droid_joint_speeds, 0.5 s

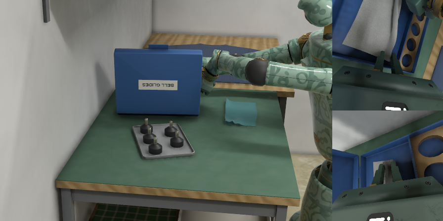R joints 88 16 -44 50 68 -65 -136, 851 -173 28, 68 28 -68, 3 -93 -36, 20. L joints 114 -12 -100 67 89 -72 115, 638 -177 30, 50 -26 -82, 5 -94 33, 19. Torso joints 130. Base. Camera 830 1767 747, -5 -93 -37, -100 4 2

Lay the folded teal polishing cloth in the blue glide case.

[0.04, 0.08, 0.03, 0.11, 0.08, -0.15, 0.06, 0.82, 0.07, -0.08, 0.08, -0.09, 0.11, -0.09, -0.03, 0.82, 0.000, 0.000, 0.000, 0.000]
